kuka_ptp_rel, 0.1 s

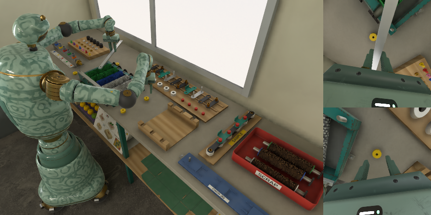R joints 81 48 -64 91 124 -128 -141, 540 -301 67, -3 0 -100, 71 -70 -2, 48. L joints 105 22 -94 52 -121 111 29, 652 217 116, 1 0 -100, -58 81 -1, 21. Torso joints 268. Base. Camera -122 -1181 888, 50 56 -66, 74 -68 -2

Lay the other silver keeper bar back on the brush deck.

L: PTP_REL {A1 -0.33, A2 -0.49, A3 0.86, A4 1.75, A5 -0.75, A6 0.37, A7 7.89}
L: GRIP(0.0)
